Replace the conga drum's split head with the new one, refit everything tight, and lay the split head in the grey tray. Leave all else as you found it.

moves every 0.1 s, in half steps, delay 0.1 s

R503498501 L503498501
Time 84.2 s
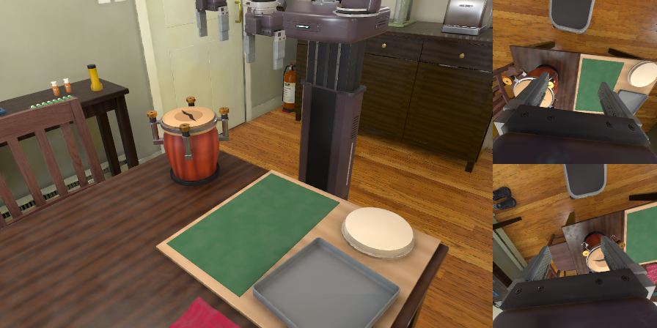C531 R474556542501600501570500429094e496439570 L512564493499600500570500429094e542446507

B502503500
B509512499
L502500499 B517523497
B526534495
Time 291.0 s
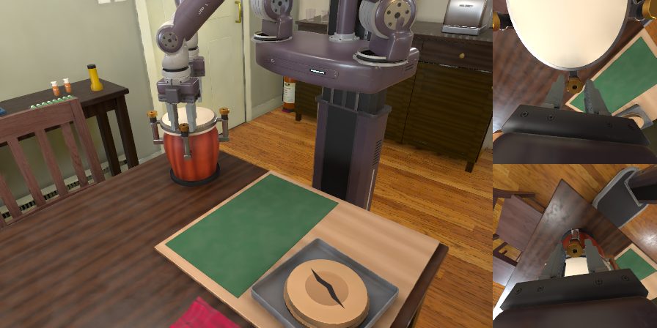C531 R457598515500600500598500522038e477474524 L458597462500600500600500491039e514499467

R503498501501376502500 L502498499498376501500
R504498500501376502500 L502498499498376501500
R504496500501376502500 L504498500500376500500
R502496499503378501500 L504498500500376500500
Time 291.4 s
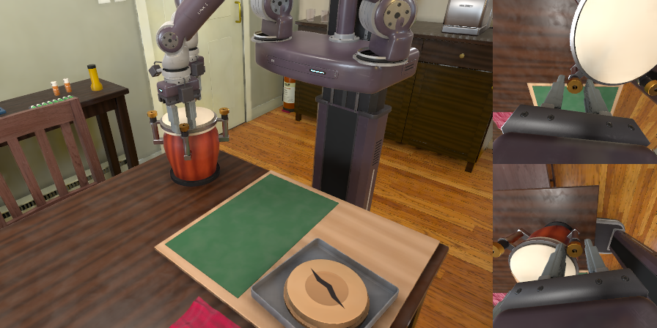C531 R457598515500600500544500590038e477474524 L458597462500600500570500572039e514499467

R502498499502386499500 L502498499499384498500
R503498501500426500500 L502498499500426500500
R503498501500470500500
L504498500498496501500
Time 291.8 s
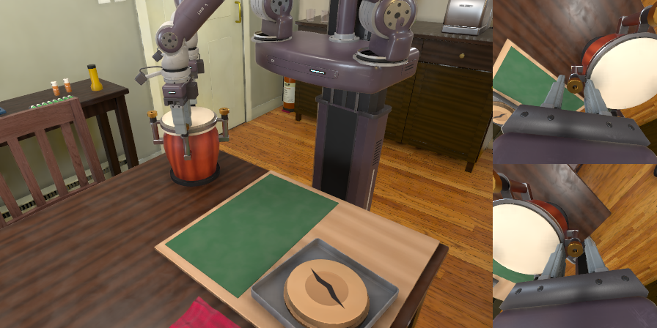C531 R457598515500600500482500598038e477474524 L457597462500600500513500599039e514499467

hold
L503498501500500500500
hold
hold
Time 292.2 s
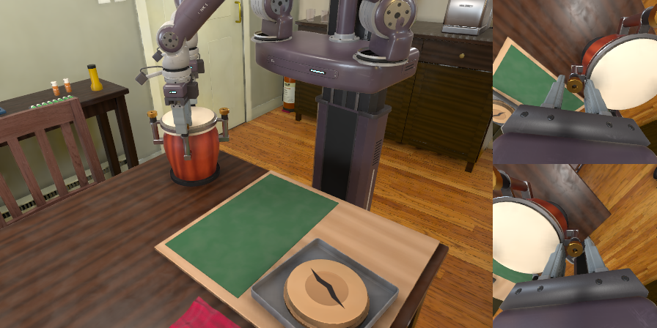C531 R457598515500600500479500598038e477474524 L458597462500600500510500599039e514499467

R502498499498500501462 L502498499500500500462
hold
hold
hold
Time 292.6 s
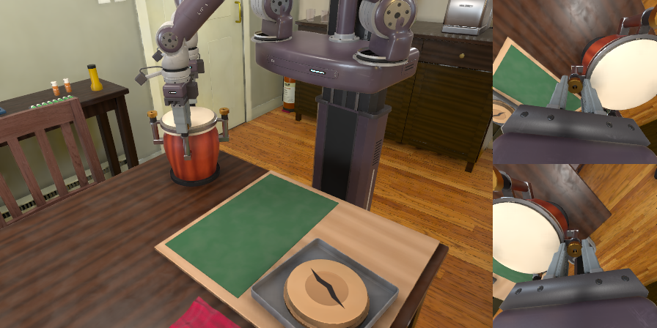C531 R457598515500600500479500598028e477474524 L458597462500600500510500599028e514499467

R504498500500508500500 L503498501500508500500
R504498500500550500500 L503498501500550500500
R504498500500596500500 L503498501501596502500
R504498500500620500500 L503498501501620502500
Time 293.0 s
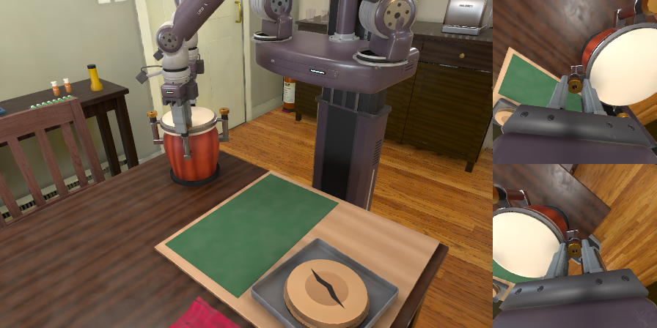C531 R457598515500600500502500600028e477474524 L458597462500600500533500594028e514499467

R504498500499624498500 L503498501501624502500
R504498500497624499500 L503498501503624501500
R504498500497626499500 L503498501503626501500
R504498500498626501500 L503498501502626499500
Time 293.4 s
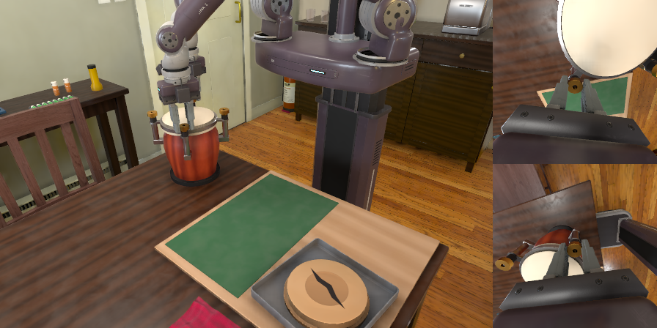C531 R457598515500600500579500561028e477474524 L457597462500600500594500533028e514499467

R504498500498626501500 L504498500502626499500
R504498498498624501500 L504498500502624499500
R502498499498624501500 L504498500502624499500
R502498499498626501500 L504498500502624499500
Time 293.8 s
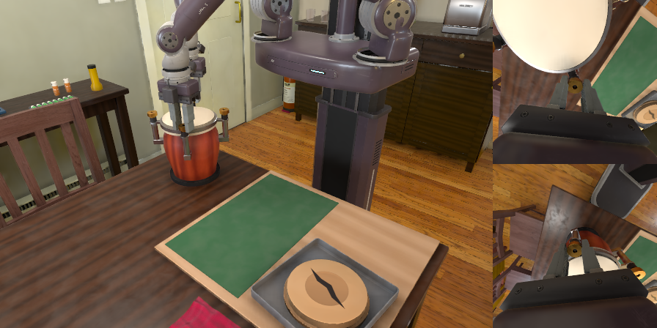C531 R457598515500600501597500476028e477474523 L457597462500600500585500447028e514499467

R502498499498626501500 L504498500502624499500
R502498499498626501500 L504498500502626499500
R502498499496626502500 L504498500502626499500
R502500499496624502500 L504498500502624499500
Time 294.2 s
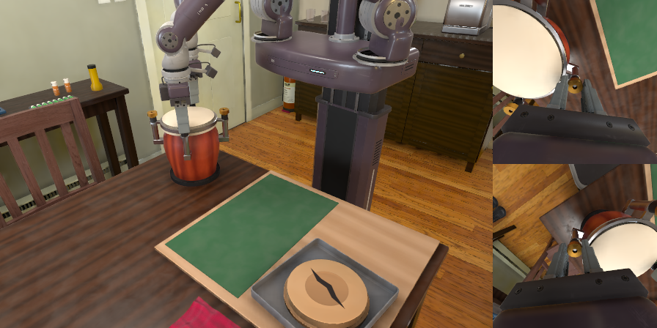C531 R457598515500600501541501409028e477474523 L457597462500600500511500401028e514499467

R502500499496624502500 L504498500502624499500
R502500499496626500500 L504498500502626499500
R504500498496626500500 L504498500502626499500
R502498499498626501500 L504498500502626499500
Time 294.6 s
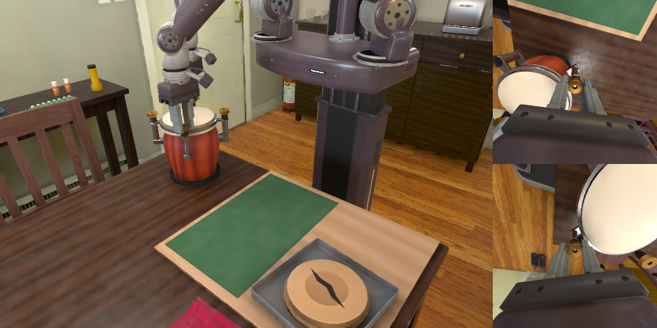C531 R457598515500600500454501411028e477474523 L457597462500600499429499430028e514499467

R502498499498624501500 L504498500502624499500
R502498499498624501500 L504498500502624499500
R502498499498624501500 L504498500502624499500
R502500499498626501500 L504498500502626499500
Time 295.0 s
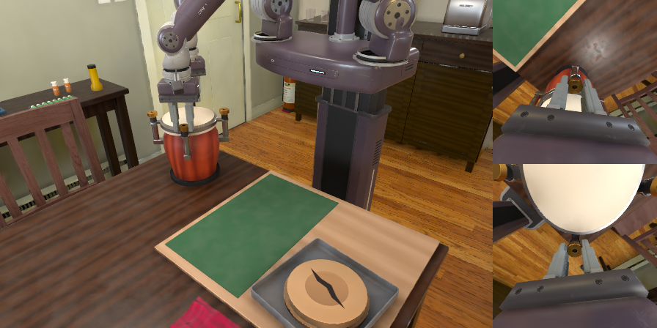C531 R457598515501600501405501469028e477474523 L457597462499600499400499500028e514499467

R502500499498624501500 L504498500502624499500
R502500499498624501500 L504498500502624499500
R502500499498616501500 L504498500502616499500
R502498499499576503500 L504498500500576500500
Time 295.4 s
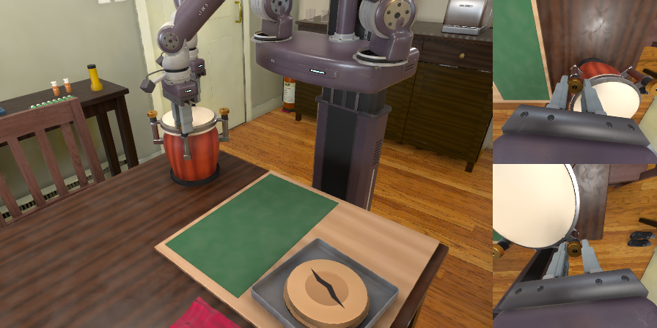C531 R457598515501600500423500564028e476474523 L457597462499600500447500585028e514499467

R502498499499530503500 L504498500500530500500
hold
hold
R502498499498500501510 L504498500500500500510
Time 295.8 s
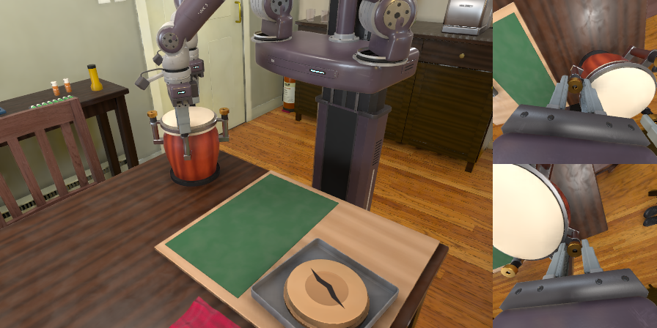C531 R457598515500600500440500580028e476474523 L457597462499600500468500595028e514499467

hold
R504500500
hold
L503498501500498500500
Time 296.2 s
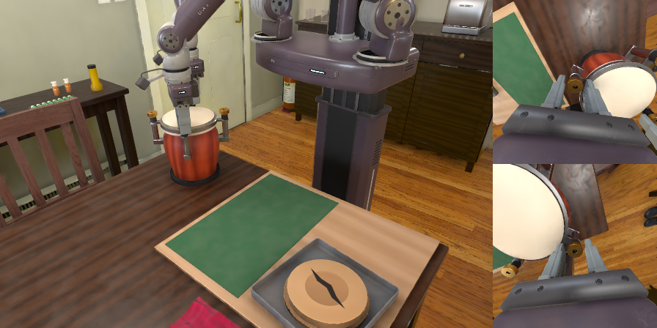C531 R457599515500600500440500580038e476474523 L458597462500600500468500595038e514499467

R503498501501496502500 L503498501500496500500
R503498501501484502500 L502498499500488500500
R502496499500444500500 L502498499500456500500
R502496499502404499500 L502498499500424500500
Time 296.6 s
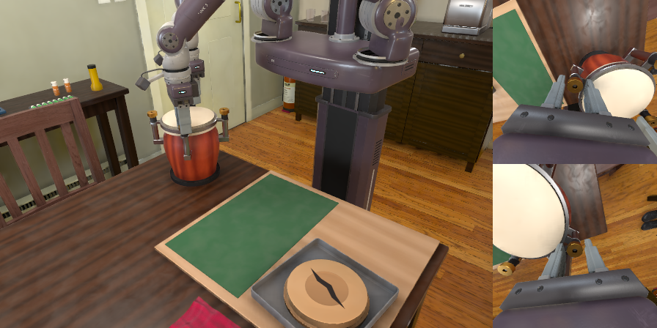C531 R457599515500600500433500574038e476474523 L458597462500600500461500592038e514499467

R502498499503384501500 L503498501500408500500
R504500500501378502500 L502498499500404500500
R504498500500378500500 L502498499500404500500
R503498501500378500500 L502498499499404498500
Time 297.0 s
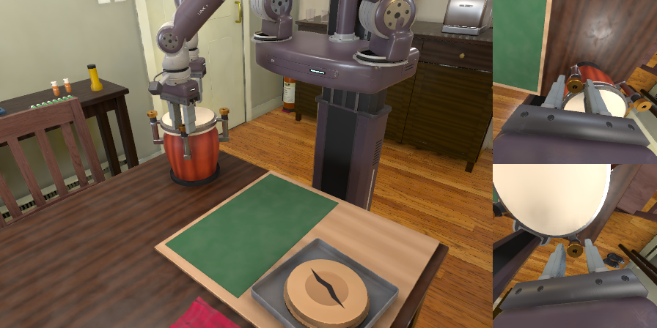C531 R457599515500600500400500500038e476474523 L457597462500600500413500549038e514499467

R502498499501378502500 L504498500499404498500
R502498499501378502500 L504498500498404501500
R502498499503378501500 L504498500498404501500
R503498501503380501500 L502496499500406500500
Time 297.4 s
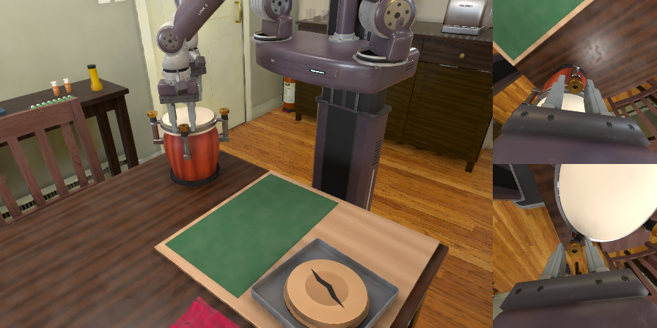C531 R457598515500600500436499423038e477474523 L458597462500600500402500482038e514499467

R504498500502380499500 L502496499500406500500
R504498500500388500500 L502498499500410500500
R502498499500426500500 L503498501500442500500
hold
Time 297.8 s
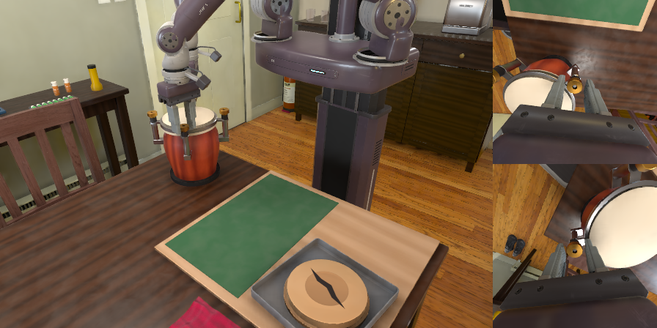C531 R457598515500600500512500401038e476474523 L457597462500600500432500426038e514499467

L503498501500496500500
L504498498500500500500
R504498500501500502462 L504498498500500500462
hold
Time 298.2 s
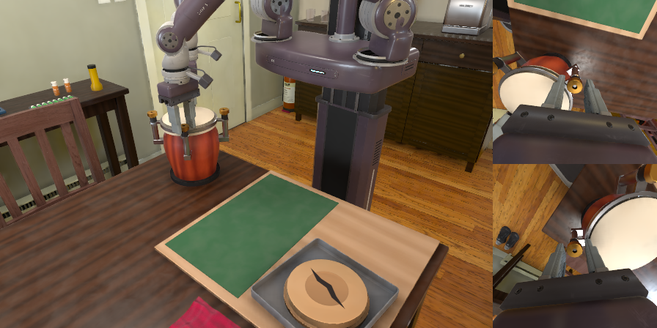C531 R457598515500600500517500401038e476474523 L458597462500600500436500423038e514499467

L503498501
hold
R502498499500508500500 L503498501500508500500
R502498499500546500500 L503498501500546500500
